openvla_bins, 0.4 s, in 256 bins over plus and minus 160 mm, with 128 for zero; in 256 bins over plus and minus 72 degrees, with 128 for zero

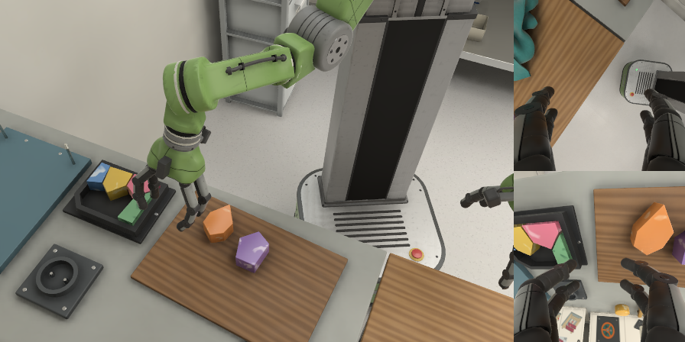R -159 66 924, -24 77 59, 87 44 -21, 64, tips 18 -40 147, 18 39 147, -18 40 147, -18 -40 147. L 385 110 834, -16 62 77, -16 -78 60, 126, tips 18 74 147, 18 -74 147, -18 -74 147, -18 74 147. Base. Camera 852, 0 -62 -79

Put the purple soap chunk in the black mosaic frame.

212 153 108 134 142 123 130 128 128 128 128 128 128 128 128 128 128 128 128 128 128 128 128 128 128 255 128 128 128 128 128 128 128 128 128 128 128 128 128 128 128
